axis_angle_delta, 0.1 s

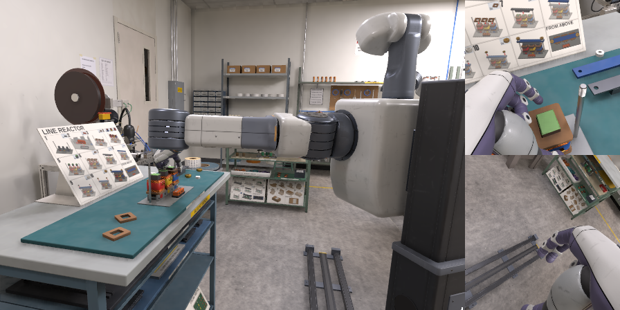R 468 -368 1125, 0 -1 -100, 100 0 0, 66, tips 15 6 125, 24 87 126, 6 87 126, -9 40 66, -21 39 60. L 611 517 959, 44 -22 -87, -48 -88 -2, 46, tips 15 -5 124, 15 -88 126, 7 -44 69, -10 -40 61, -22 -40 55. Base. Camera -536 614 1223, 94 -29 -18, -30 -96 2

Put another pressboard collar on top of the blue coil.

right position: 0.0 0.0 0.0; thumb: 0.0 0.0 0.0; index: 0.0 0.1 0.0; ring: 0.0 0.0 0.0; little: -0.1 0.0 -0.1
left position: 0.0 0.0 0.0; rotation: -0.78 -0.59 -0.19 0.1; gripper: 4.5; thumb: 0.0 -0.1 0.0; index: 0.0 0.0 0.0; middle: 0.0 0.0 0.4; ring: 0.0 0.0 0.2; little: 0.1 0.1 0.8
base: 0.0 0.0 0.0
